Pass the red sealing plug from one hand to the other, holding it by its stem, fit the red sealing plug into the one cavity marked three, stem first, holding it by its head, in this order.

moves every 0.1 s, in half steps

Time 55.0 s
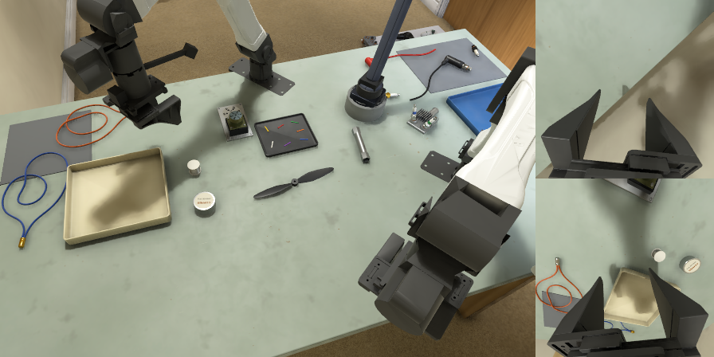C554 R447639393502600501579499439075 L565643303500600501580501440075

L500500500500500500460
L484500508500500500460
L457500523500502500460
L428496539500502500469
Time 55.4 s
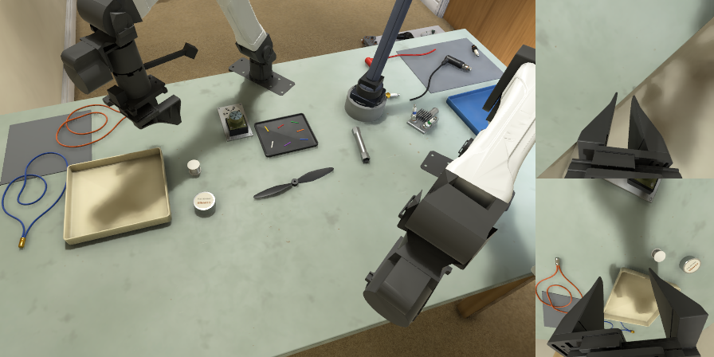C554 R447639393502600501579499439075 L560643306499600500579501439014

L404496555499504503500
L395496570499506503500
L400498581501506502500
L404498588501506502500
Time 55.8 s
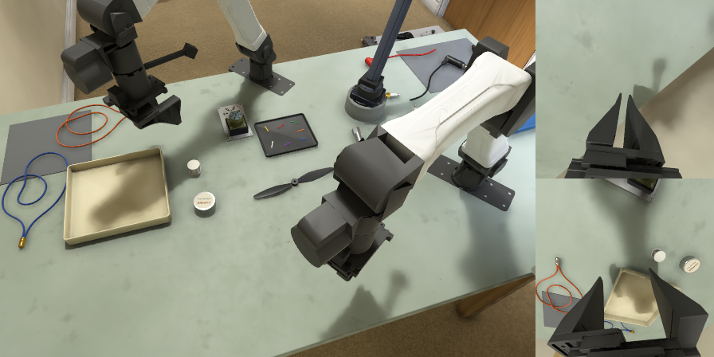C554 R447639393502600501579499439075 L540641320496600499577502436011

L412498592
L418500598503504501500
L425504605503506501500
L432506613503506501500
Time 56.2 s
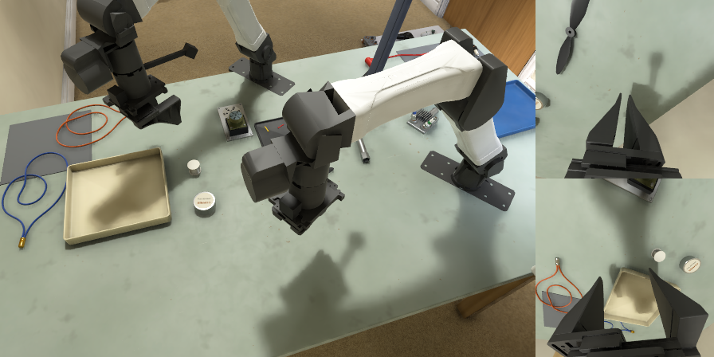C554 R447639393502600501579499439075 L524641339494600499575504434011

L438504618503506501500
L444506620503506498500
L451506620503506498500
L459510621503506498500
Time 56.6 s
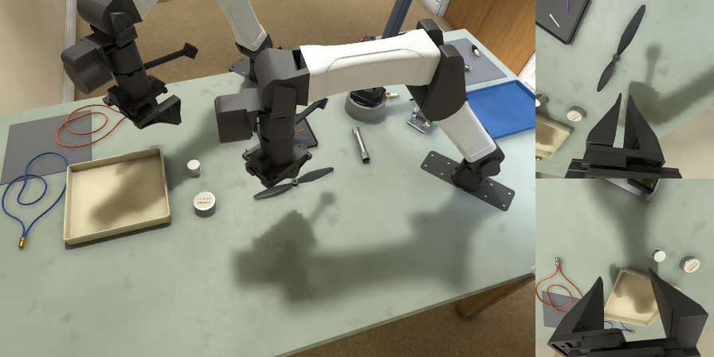C554 R447639393502600501579499439075 L513642362492600500572506431011

L466512624503506498500
L475518628502506496500
L482520631502506496500
L490526628501506494500
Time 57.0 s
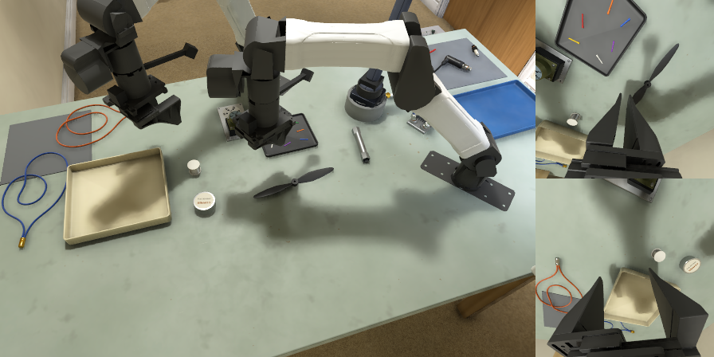C554 R447639393502600501579499439075 L507644387492600502569507428011

L497532621497504492500
L507542607495504489500
L520552590494504483500
L525554558495504482500
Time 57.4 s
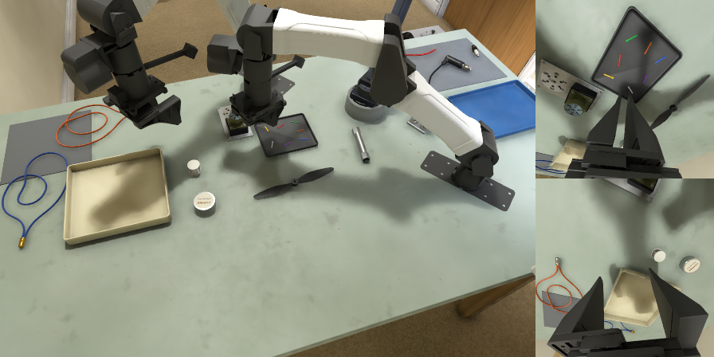C554 R447639393502600501579499439075 L504652408492600502567507427011

L525550527494502483500
L523534509
hold
hold
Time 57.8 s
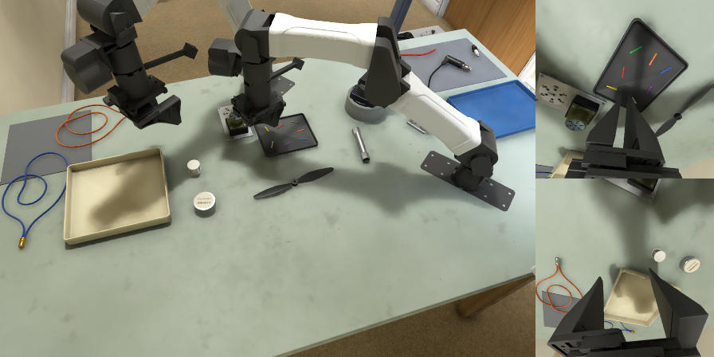C554 R447639393502600501579499439075 L505655410494600501567505426011

L518518495495500489500
hold
hold
hold
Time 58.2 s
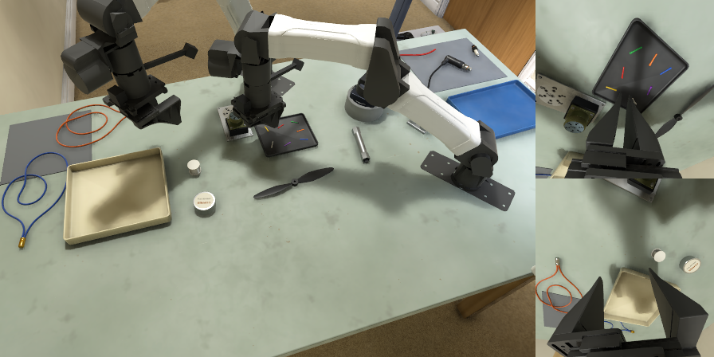C554 R447639393502600501579499439075 L506656410495600501567504426011

L513502509501498497500
L511494524507496503500
L518496531509496503500
L522492534510496505500
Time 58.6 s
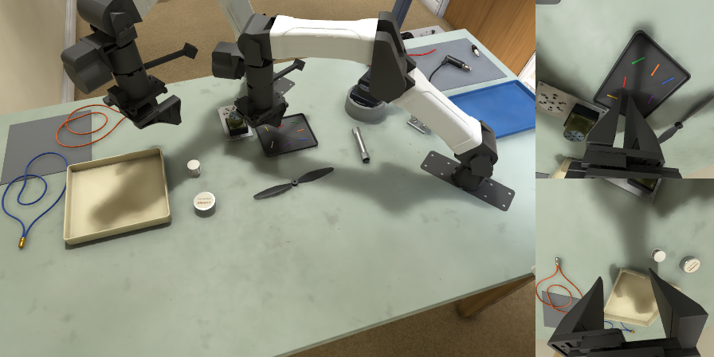C554 R447639393502600501579499439075 L508658414496600504569505427011

L521492532509496506500
L515496531510496508500
L511506524
L508516516
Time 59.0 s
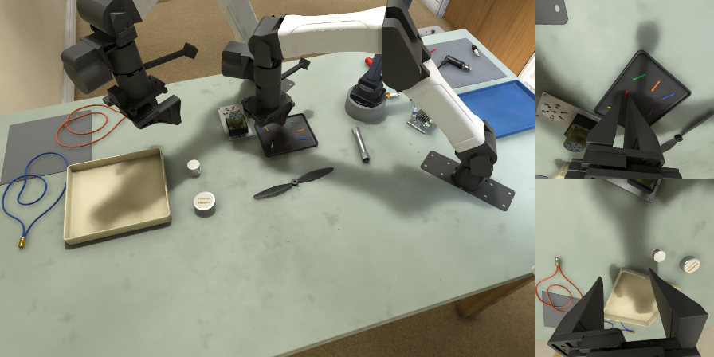C554 R447639393502600501579499439075 L511661418493600507570510429011

L509526511503500498500
L510530508501500494500
L510528508
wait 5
L509526506501500494488
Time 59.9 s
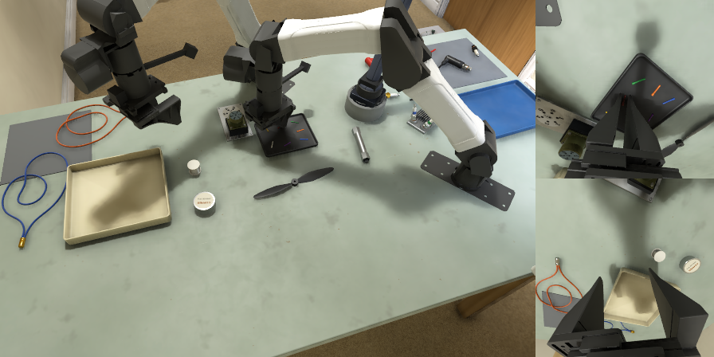C554 R447639393502600501579499439075 L511662418494599508570510429009

hold
L510528505
hold
R509492499496494498460 L507500500501500497500
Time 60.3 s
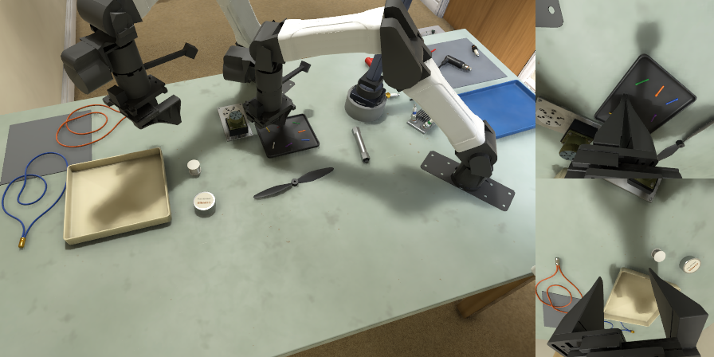C554 R447639393502600501580499440075 L511662418494599508570510429001

R524480496491486494460 L501452497501502502500
R536466493485476491460 L493406493508508512500
R547454491476470489467 L476376489520520527500
R553450490474466489500 L474376481526530536500
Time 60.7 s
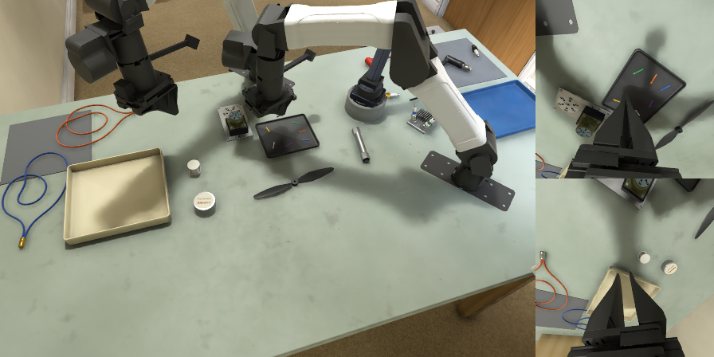C554 R453634390509599490588488453016 L510649416488598515562519424001

R554452491474464489500 L480394473527534538500
R553456494474464489500 L487414468522536538500
R554456499474464489500 L494432466519538537500
R555456500474464489500 L495442467516538540500
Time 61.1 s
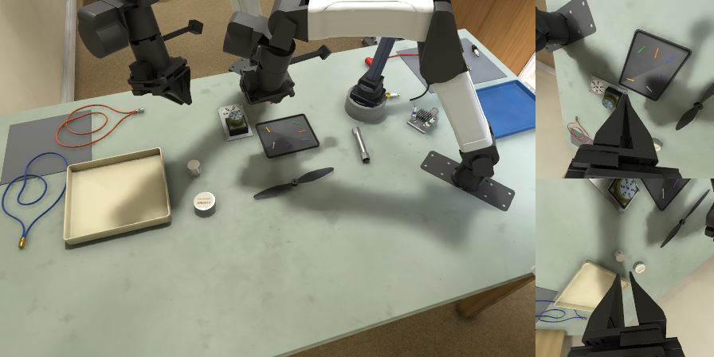C554 R462626388519595475595476478016 L507635410471590534535543416001

R557456499473464491500 L495448467513538542500
R556456498470464493500 L495448467510536546500
R552456495468464495500 L494448466509534547500
R549458495467466497500 L496450464507534548500
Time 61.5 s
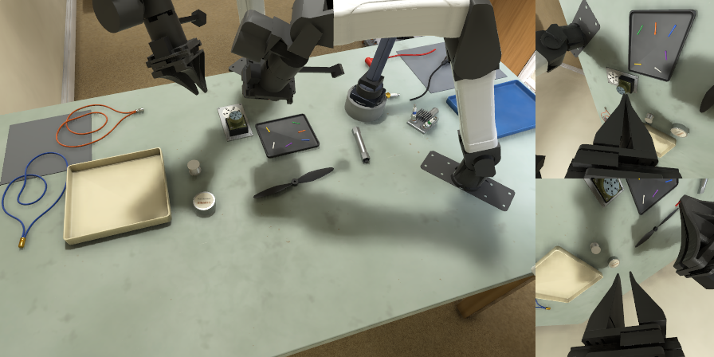C554 R471618386529588462595471506016 L506627403457577547501553415001

R549458495467466497500 L499452465503532548500
R554458499467464497500 L503456467499532550500
R555460500467464497500 L505458468496530550500
R557462504467466497500 L507462467495528551500
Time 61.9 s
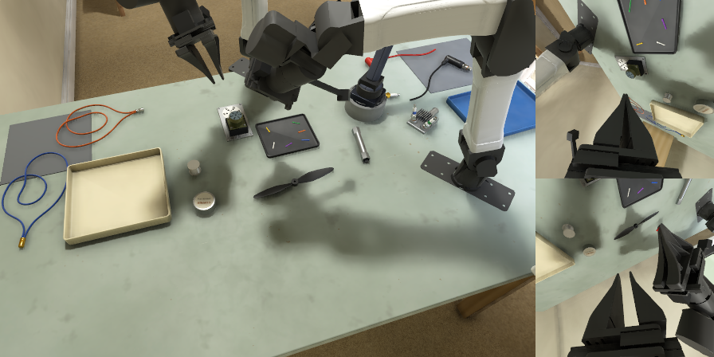C554 R481611386540579453590473533016 L506620396446562556467546418001

R554462506466466498500 L507464467493528552500
R554460506466466498500 L511464469490526551500
R554460506466466498500 L511464469490526551500
R556464506466468498500 L513466472489524550500
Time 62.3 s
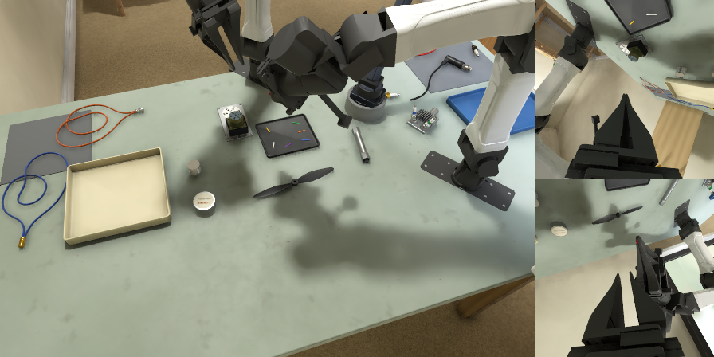C554 R490604387552567448580481556016 L507615390438547563441526423001

R558470508466468498500 L513470475488520544500
R559476507466468498500 L512476482489514535500
R556486506470472498500 L510480486493510526500
R548498507479478497500 L509486492496506517500
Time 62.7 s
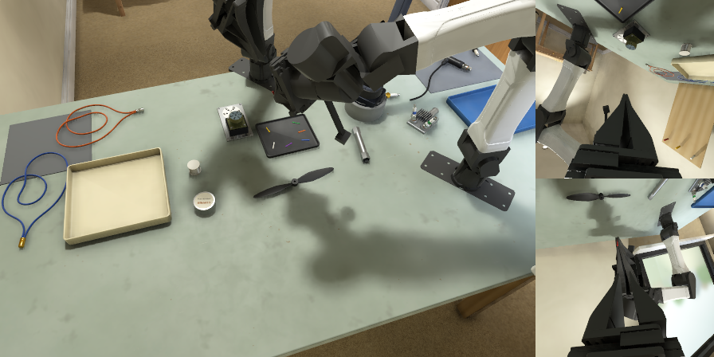C554 R501600388563556447568493573016 L509612387435539566432509428001

R537506505488486496500
R523508502
hold
hold
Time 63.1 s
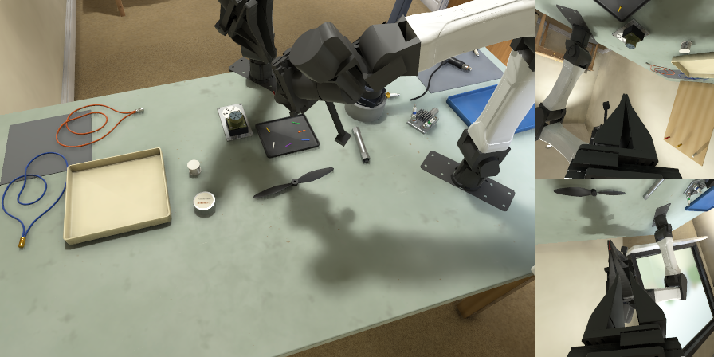C554 R504602389566554448565494575016 L509612387435538566431508428001

R504498500
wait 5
R496506491
R489514483
R488522477500500496500
R490528473
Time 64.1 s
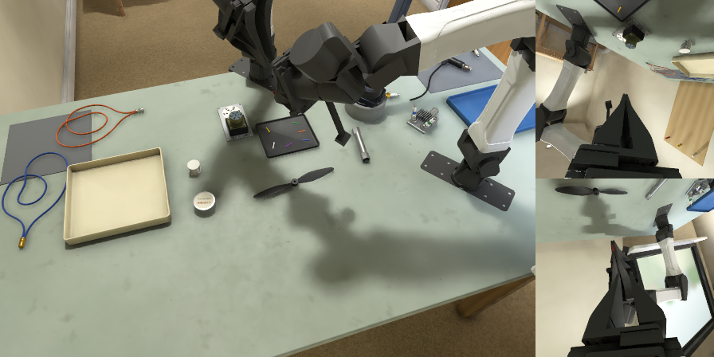C554 R503604387566554447565494575016 L509612387435538566431508428001

R496532476499502498500
R505532482498502501500
R510534486
R515530490497500502500
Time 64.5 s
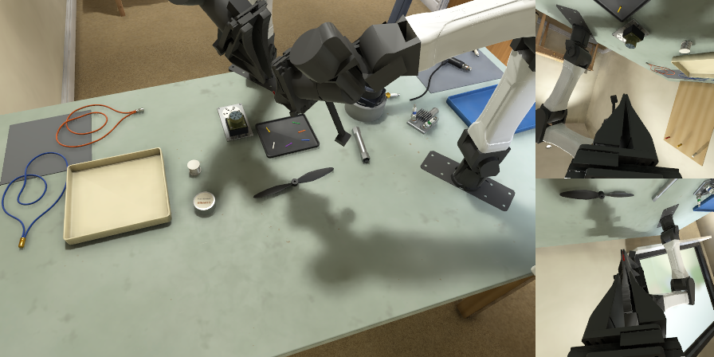C554 R503610383566553447566494575016 L509612387435538566431508428001

R516526492
R515520493
R509514496
R506510498
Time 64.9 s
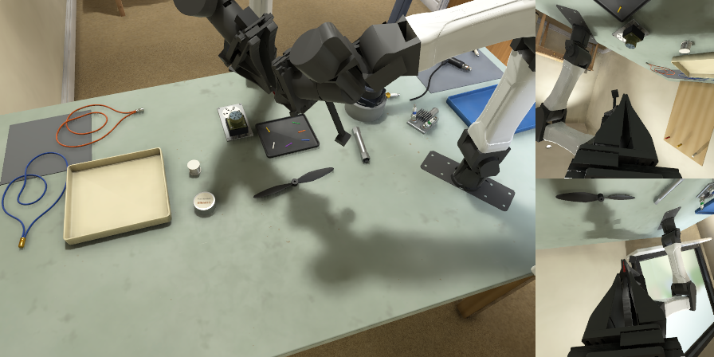C554 R506614381566553446566495575016 L509612387435538566431508428001

hold
hold
hold
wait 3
R500500500498500501484
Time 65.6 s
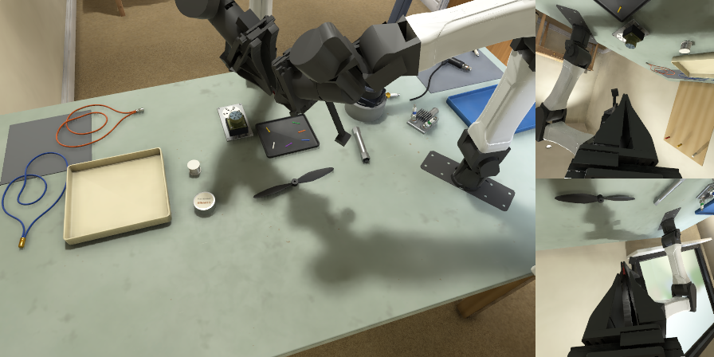C554 R506615381566553446566495575015 L509612387435538566431508428001

hold
hold
hold
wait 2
L503490498500502504515
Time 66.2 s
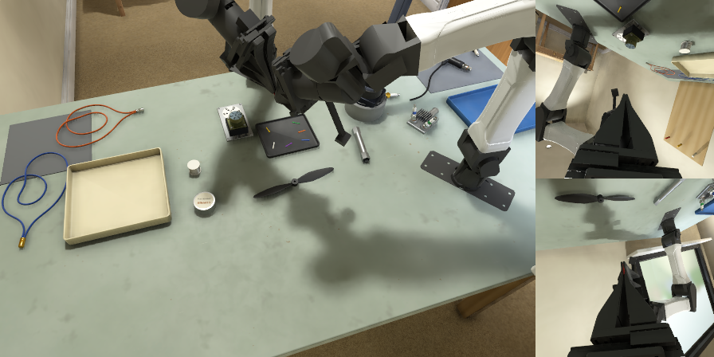C554 R506615381566553446566495575002 L509612387435538566431508428001

hold
hold
hold
R487500506502502506500 L513498487499500503500
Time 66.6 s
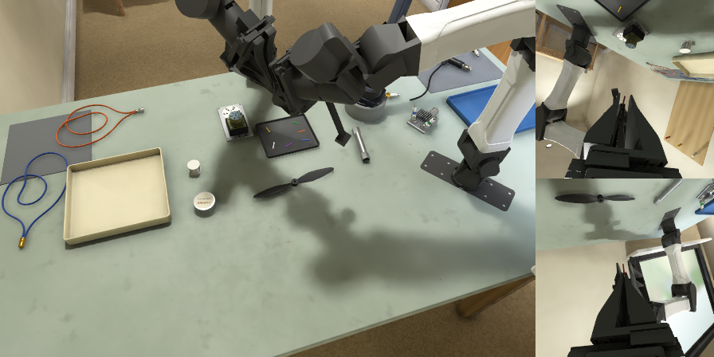C554 R506615381566553446566495575002 L509612386435538566431508428016

R466498517506502513500 L530512466500496496500
R445508533511502521500 L539530435501484483500
R428534547515500531500 L530542407500470471500
R426560559520498535500 L519546400499462469500
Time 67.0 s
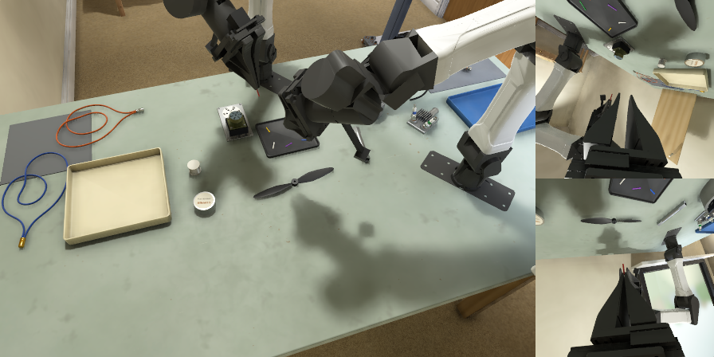C554 R495619389556567451567499575002 L514618372432546557443516419016

R430570564523494535500 L510542412498464471500
R437578569526490533500 L504532433500470474500
R447576570524488530500 L502520451500478481500
R458574560521488525500 L501510468501486490500
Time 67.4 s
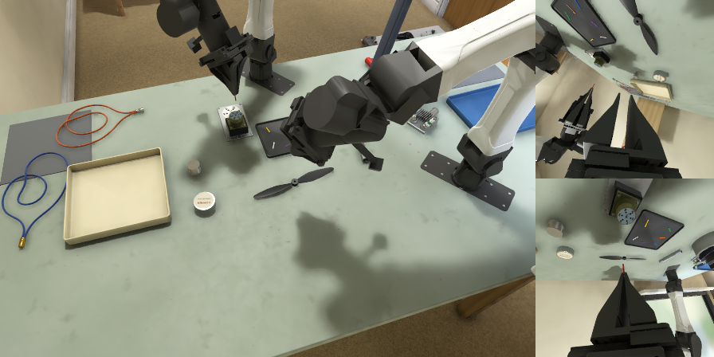C554 R484633400542583464561503579002 L516623362431556545460522411016

R465570546515490519500 L498506482501492494500
R475558528507492515500
R485542514
R493526507
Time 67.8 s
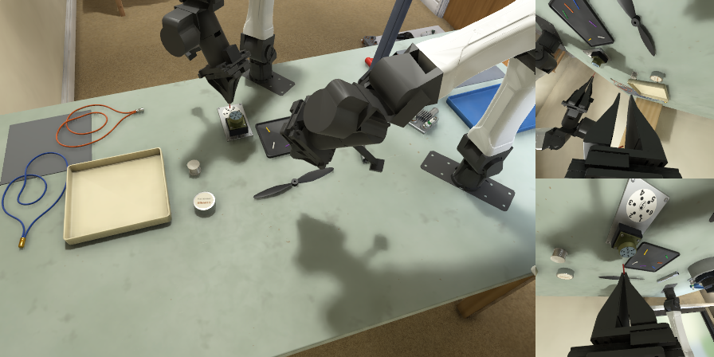C554 R481643405538588471558502582002 L516624361431556545461523411016

R495512503
R494506502
hold
hold
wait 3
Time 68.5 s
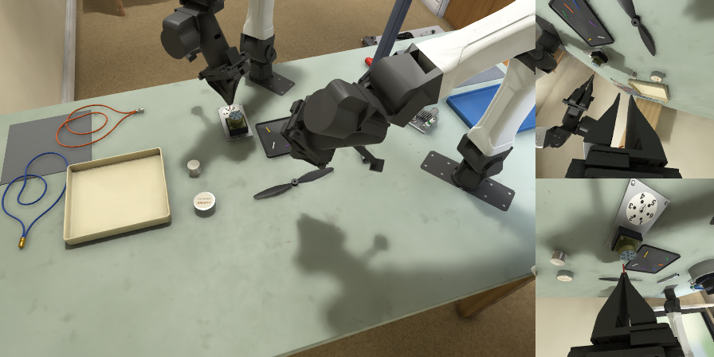C554 R480644406538588471558502582002 L516624361431556545461523411016

R502506499498500501500
R509514499499500498500
R509520499498500497500
R509524499500500496500
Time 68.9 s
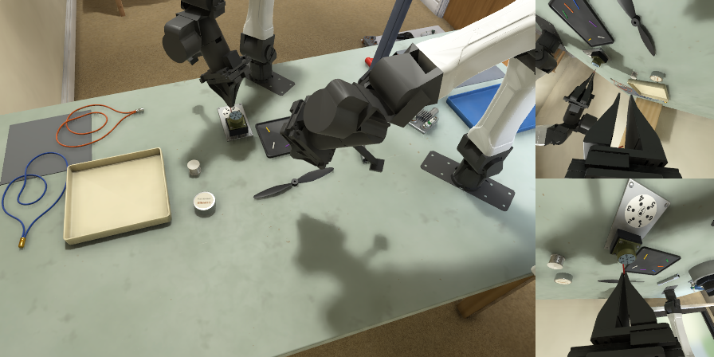C554 R482647406539587471558501582002 L516624361431556545461523411016

R505520497
R503514498
R503510498
hold
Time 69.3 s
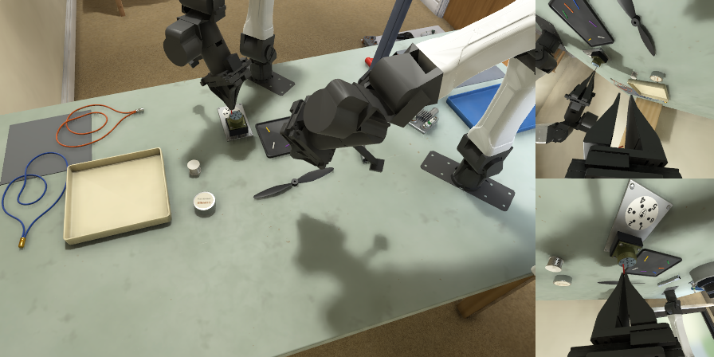C554 R482648406539587471558501582002 L516624361431556545461523411016

hold
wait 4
R505510497499496498500
R506512494499492498500
R505512497500492500500
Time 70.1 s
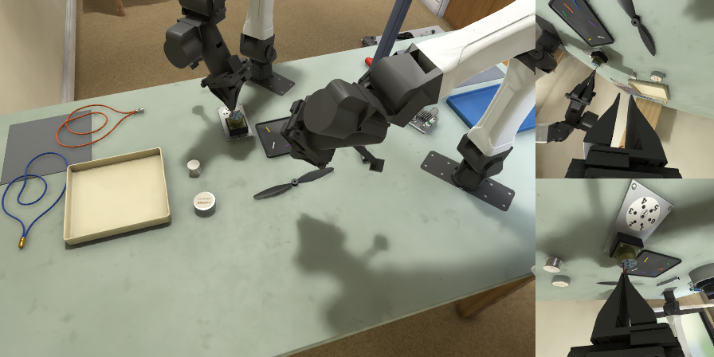C554 R482649406540587472556501583002 L516624361431556545461523411016

R505510497502494499500
R503512498
R502512499503498498500
hold
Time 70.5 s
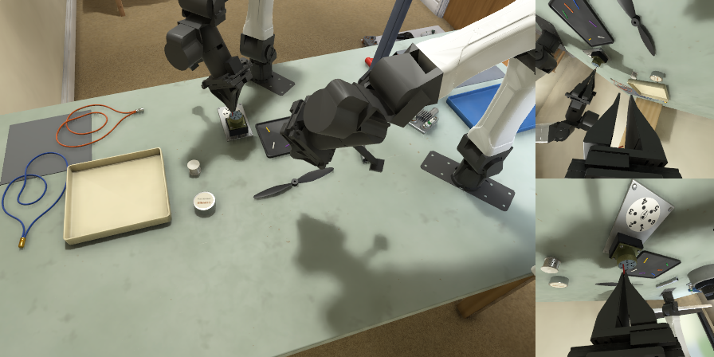C554 R482650406540588474555500583002 L516624361431556545461523411016

R503512498
hold
R503506498499498498500
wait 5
R501506497497498499509
R498508497496500500500
